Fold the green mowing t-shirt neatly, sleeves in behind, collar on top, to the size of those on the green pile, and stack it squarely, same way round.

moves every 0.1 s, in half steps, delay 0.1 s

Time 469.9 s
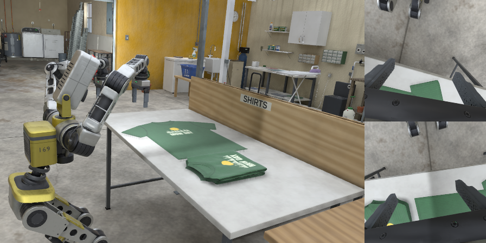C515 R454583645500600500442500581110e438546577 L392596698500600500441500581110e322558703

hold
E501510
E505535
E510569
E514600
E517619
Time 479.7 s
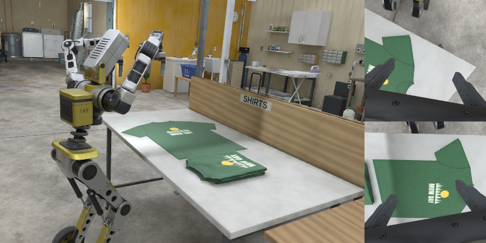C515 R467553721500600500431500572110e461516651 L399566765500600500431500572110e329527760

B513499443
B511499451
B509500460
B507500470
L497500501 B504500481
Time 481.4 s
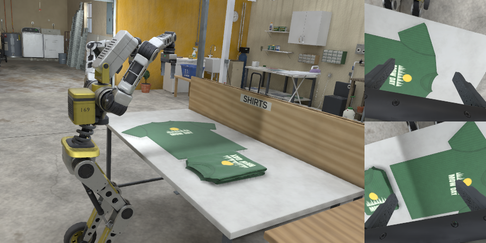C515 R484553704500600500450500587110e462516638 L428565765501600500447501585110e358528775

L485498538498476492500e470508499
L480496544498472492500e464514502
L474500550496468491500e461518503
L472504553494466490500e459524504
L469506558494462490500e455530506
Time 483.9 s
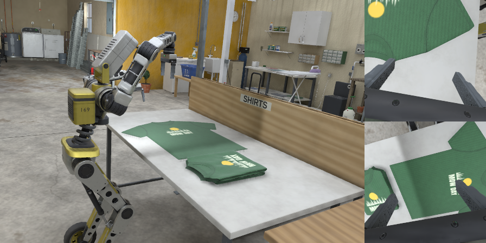C515 R484553704500600500450500587110e462516638 L428618804525591467409511459110e348584796

L549524482509496517500e557490514
L545520486512496516500e556488511
Re502500501 L541514489514494515500e552482507
L535510492515494513500e545478503
L530504496516496512500e543474502
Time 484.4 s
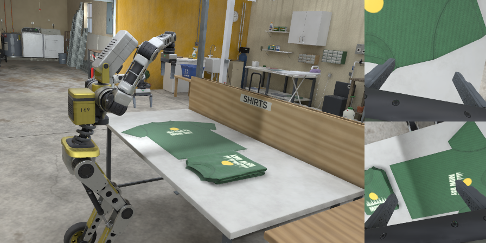C515 R484553704500600500450500587110e462516638 L441624799512596476411500455110e364581799

L525502501517496510500e537476500
L521500503517494510500e533472498
L518498506517494507500e529476498
L515496506515496506500e523476497
L509496508513498505500e518478497
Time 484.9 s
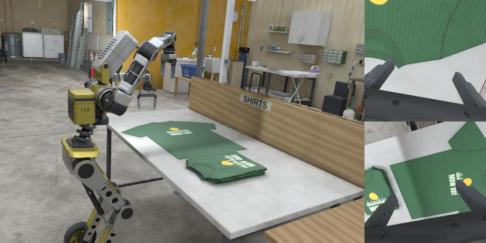C515 R484553704500600500450500587110e462516638 L447625800504600491413499450110e373575799

L508496507510496503500e515484497
L506496506508496502500e508488498
L505498503
L502498501502500501500
hold
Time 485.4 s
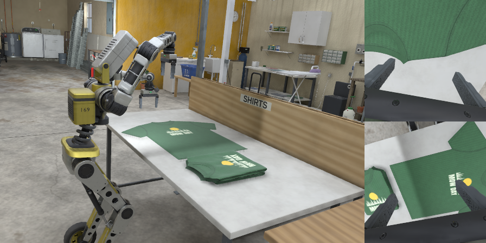C515 R484553704500600500450500587110e462516638 L449624801500600500415500448110e377571798

hold
hold
R504502498500502500500
R508502493500504500497e511504493 L500502500500500500497
R516506488500508500500e521510487 L500504500
R523508483500512500496e527514485 L500508500500500500497
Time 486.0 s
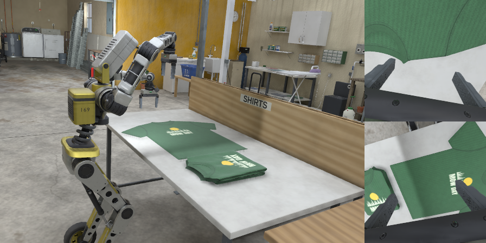C515 R485553704500600500451500587107e463516637 L449624801500600500414500448107e377570798

R531512479500516500500 L500510500
R536516474500518500496 L500510500500500500496
R540520470500522500500e527514474 L500510500
R544524468500524500495e530520471 L500512500500500500495
R548528465500526500500e523516472 L500514500
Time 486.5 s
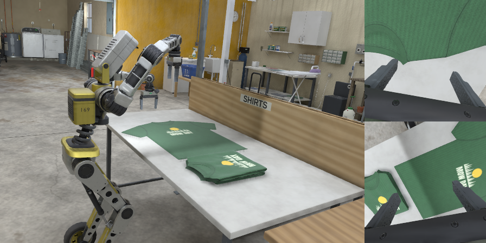C515 R493557698500600500465500594099e469519632 L449626801500600500414500448100e377571798

R548530465500528500496e518514473 L500514500500500500495
R547534467500528500500e528522472 L500514500
R547538467500528500495e529526473 L500514500500500500495
R544540468500528500500 L500514500
R540542470500528500495 L500514500500500500496
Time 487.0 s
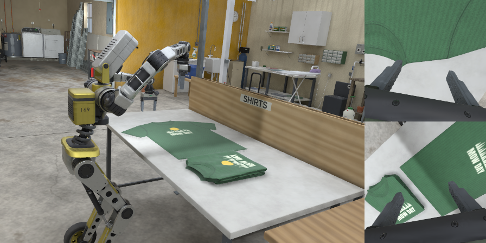C515 R505565689500600500489500599085e476525624 L449630801500600500414500448085e377573799

R539544472500528500500e523526476 L500514500
R538546471498530499495e531534474 L500514500500500500495
R536548474500530500500 L500514500
R533550475500528500496 L500514500500500500495
R532552477500528500500e521532480 L500516500
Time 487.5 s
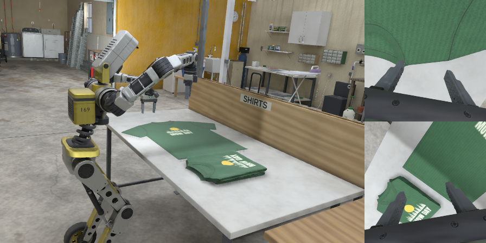C515 R516577681500600500516500599075e482532618 L449634801500600500414500448076e377574799

R529552477500528500495e525540477 L500514500500500500495
R526554478500528500500e521534480 L500514500
R525554480500528500495e518532480 L500514500500500500496
R522556482500528500500e519534483 L500514500
R521560484500528500495e519540483 L500514500500500500495
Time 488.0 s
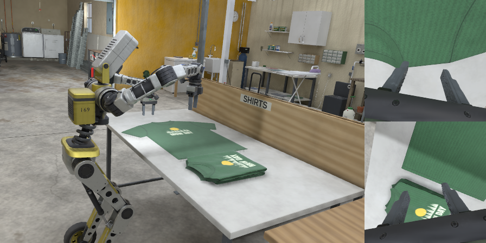C515 R523591675500600500541500591061e488541613 L449638801500600500414500448062e378575799

R517560487501528498500e516534484 L500514500
R512560486500528500496e512528486 L500514500500500500495
R511558488500528500500e512532486 L500514500
R511562488500528500500e513536489 L500516500
R508564491500524500500 L500514500
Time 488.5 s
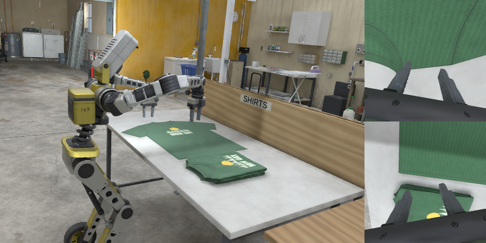C515 R528607671500600500563500577052e492550609 L449641801500600500414500448052e378576799

R505566491500520500500 L500514500
R504570493500518500500 L500514500
R504576493500516500497e513540494 L500514500500500500497
R504578493500516500500e512540495 L500512500500500500497
R503576495500514500500e510536499 L500512500
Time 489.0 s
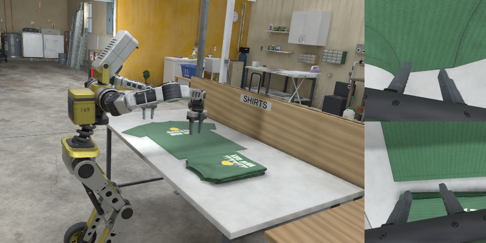C515 R529626669500600500577500564049e495558607 L449645801500600500414500448049e378578799

R502572497501514498500e508526502 L500512500
R501566498501512498500e509526505 L500512500
R501556498500510500500 L500510500
R500544500500508500500 L500508500
R500530500e504522500
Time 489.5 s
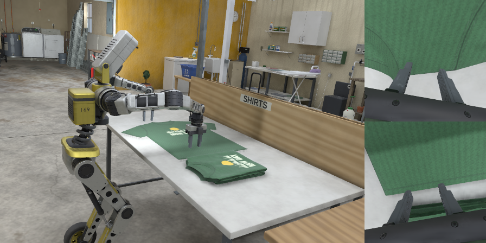C515 R530644668500600500584500554049e497566608 L449648801500600500415500448049e379579799

R500518500500502500500e504524498 L500502500
R501508498500502500500
hold
hold
R500500500
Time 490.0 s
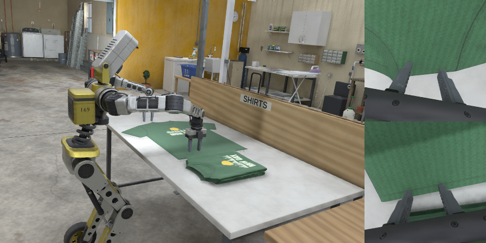C515 R530649668500600500585500552049e498570608 L449649801500600500414500448049e379579799

hold
R500502500
L500502500
R500506500 L500506500
R500508500 L500510500
R499512502 L500512500
R499514502 L500514500
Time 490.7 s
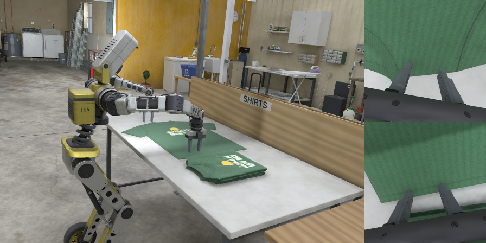C515 R530650668500600500585500552049e498570608 L449650801500600500414500448049e379579799

R502516501 L500514500
R502514501 L500514500
R500514500 L502514501
R500514500 L502514501
R500512500 L500512500
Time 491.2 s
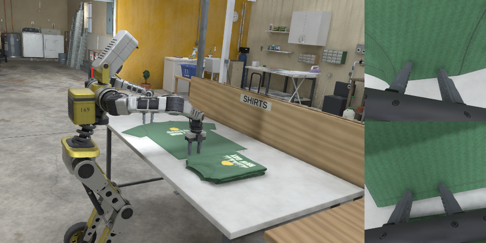C515 R530654668500600500585500552049e499572609 L449654801500600500414500448049e380581799

R500510500 L500510500
R500506500 L500506500
R500504500 L500504500
hold
hold
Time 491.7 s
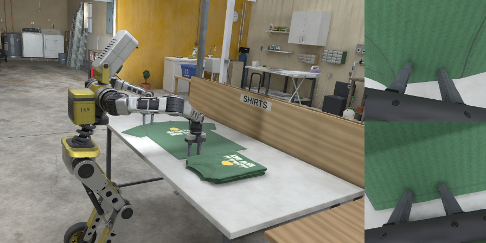C515 R530656668500600500585500552049e499573609 L449656801500600500414500448049e380581799

R500502500500500500496 L499504502500500500497
hold
hold
L500502500502500501497
hold
hold
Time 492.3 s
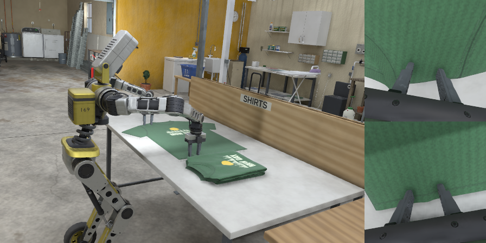C515 R530656668500600500585500552045e499573609 L450656801500600500414500448043e380581799

hold
R500502500500500500496 L500504500499500502497
hold
hold
R500502500500500500497
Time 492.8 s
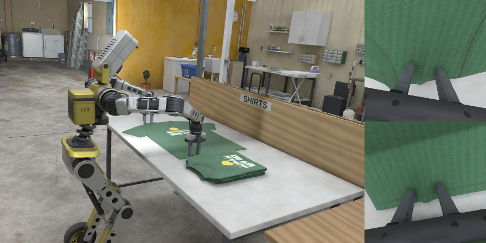C515 R530656668500600500585500552041e499573609 L450656801500600500414500448040e380581799

hold
hold
R500502500500500500497 L498502499500500500496
hold
L499504502
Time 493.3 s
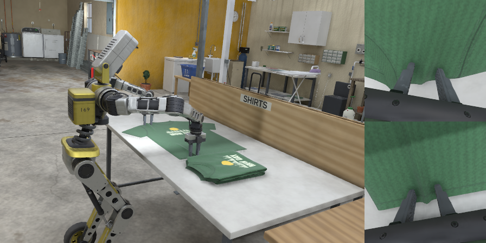C515 R530656668500600500585500552036e499573609 L450656801500600500414500448037e380581799

hold
R500502500499500502496 L500502500500500500496
hold
R500502500500500500500 L499504502500500500497
hold
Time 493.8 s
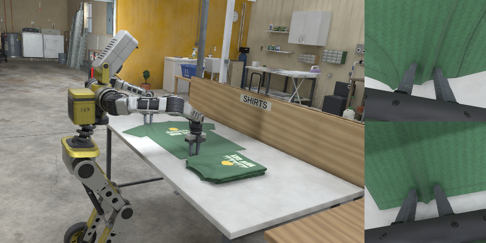C515 R530656668500600500585500552032e499573610 L450656801500600500414500448033e380581799

R500502500500500500496 L499502502499500502497
hold
R500502500500500500497
L498504499
R500502500500500500497 L498504499500500500496
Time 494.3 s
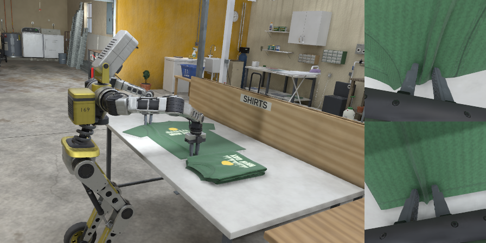C515 R530656668500600500585500552025e499573609 L450656801500600500414500448027e380581799

hold
hold
hold
R500502500500500500496 L499502502500500500495
hold
hold
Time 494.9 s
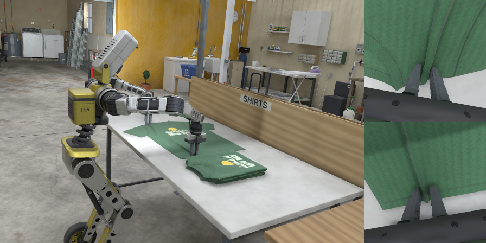C515 R530656668500600500585500552019e499573609 L449656801500600500414500449018e380581799

hold
R502502501500500500495 L500504500502500501496
hold
L499502502499500502497
R500502500
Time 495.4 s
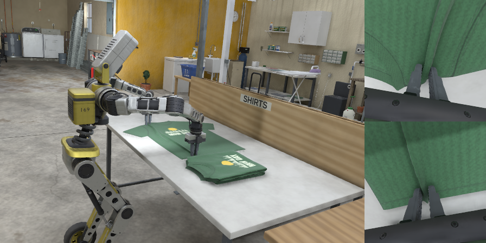C515 R530656669500600500585500552014e499573610 L450656801500600501414501449012e380581799

R500502500500500500493 L500504500500500500494
R500502500500500500493 L498504499500500500494
hold
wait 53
R500498500 L500500500
R500494500 L500494500
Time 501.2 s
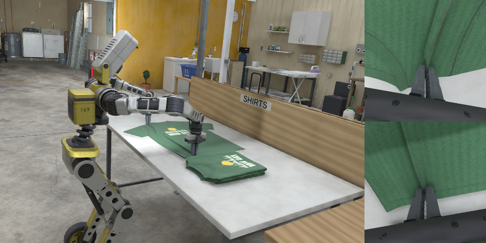C515 R530656669500600500585500552006e499573609 L449656801500600500414500449005e380581799

R500486500 L500486500
R502476501 L500476500
R502468501 L499468502
R500462500 L500464500
R500458500 L500458500
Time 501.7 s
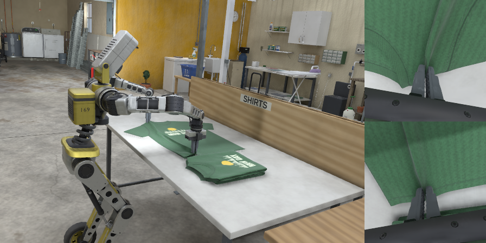C515 R530650669500600500585500552006e498571608 L449650801500600500414500448005e379580799

R500454500 L500454500
R500452500 L500452500
R500452500e493476496 L500452500e497478501
R501454498 L500452500e497474498
R500454500 L500454500e497480498
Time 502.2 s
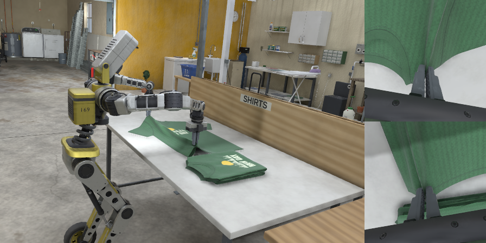C515 R530638669500600500585500552006e497567606 L450638801500600500414500448005e378576799

R500454500501500498500 L500456500503500499500
R500454500502500497500 L500456500504500498500
R500456500502500497500 L500456500503500495500
R498458499502500497500 L500456500503500495500
R498458499503500495500 L500456500502500497500
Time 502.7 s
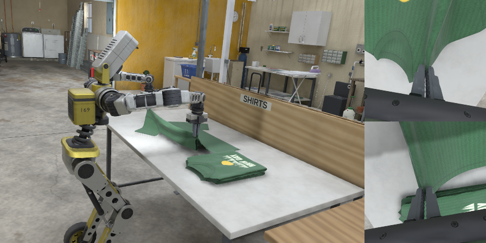C515 R530626669502600502585497552006e495562605 L449626801503600502414503449005e376572798

R499456497503500495500 L498456499502500497500
R501456498502500497500 L498458499502500497500
R498458499502500497500 L498458499503500495500
R498460499503500495500e491480492 L497458498503500495500
R497460498501500494500 L497458498502500497500
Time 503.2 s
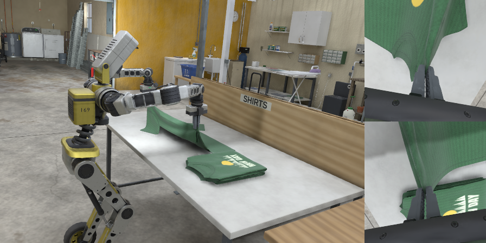C515 R530614668507600504585492552006e493559602 L449615801507600504414508449004e374569798

R497458498500500496500 L497460498502500497500
R497460498502500497500 L497460498503500495500
R497460498505500496500 L497460498503500495500
R495462497503500495500 L497460498504500498500
R495462497 L497462498504500498500
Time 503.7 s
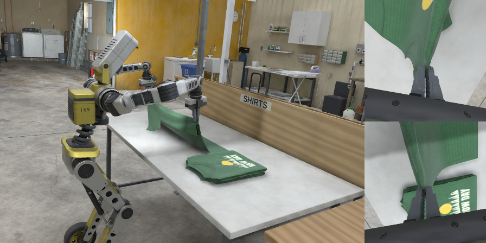C515 R529604668511599507585487552006e491555600 L448604800511599506415513449004e372566798

R495462497502500497500 L495462497503500495500
R495462497503500495500 L494462499
R495464497 L495466497502500497500
R497468498502500497500 L495470497502500497500
R497472498502500497500 L495472497502500497500
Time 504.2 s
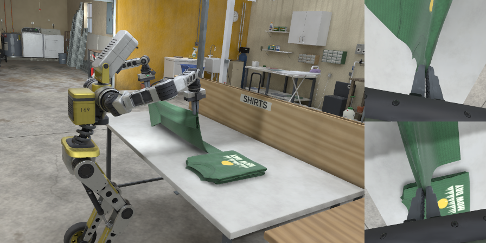C515 R527594667514599509584483551006e489553598 L447594800514599509415517449004e371563797

R496478495502500497500 L495476497502500497500
R498482496 L497480498
R498488499501500498500 L498488499
R497492501 L500492500501500498500
R500496500
